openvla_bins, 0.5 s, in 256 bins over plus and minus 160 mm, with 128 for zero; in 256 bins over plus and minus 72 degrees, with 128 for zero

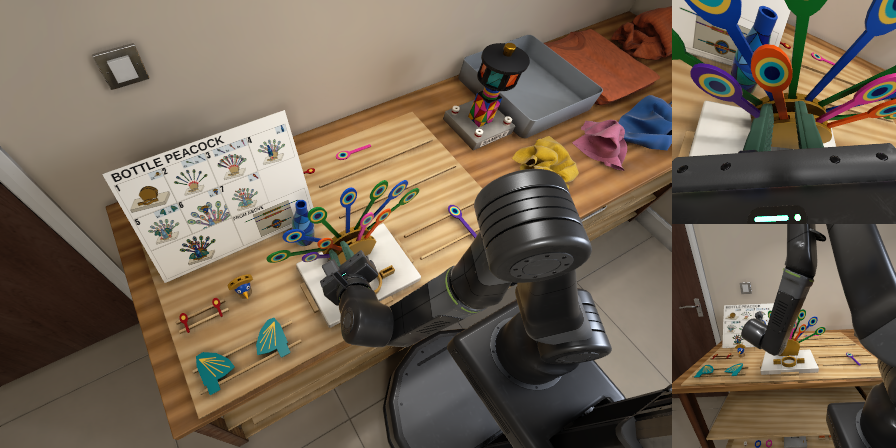R 8 61 907, -20 -52 83, 77 -61 -20, 23. Base. Camera 944, 2 -53 -85

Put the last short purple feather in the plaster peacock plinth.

189 105 100 121 152 126 53 128 128 128
